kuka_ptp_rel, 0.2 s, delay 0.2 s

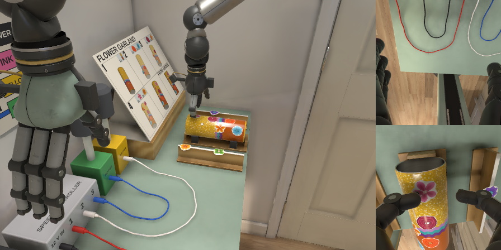R joints 67 55 -102 81 -60 -12 -155, 491 -419 103, 0 -8 -100, 1 -100 8, 41, tips 0 -30 129, 23 103 129, 0 28 130, -23 98 133. L joints 101 30 -114 98 -70 7 -113, 537 159 308, 0 0 -100, 0 -100 0, 126, tips 0 76 145, 23 -74 147, 0 -74 147, -23 -74 147. Torso joints 945. Base. Camera 310 404 556, 21 -83 -52, -97 -25 0

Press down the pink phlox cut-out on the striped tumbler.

R: PTP_REL {A1 -0.15, A2 -0.94, A3 -0.48, A4 -0.51, A5 -0.65, A6 -1.54, A7 0.87}
R: GRIP(41.2)
L: PTP_REL {A1 0.01, A2 0.01, A3 0.01, A4 0.06, A5 -0.01, A6 -0.02, A7 0.04}
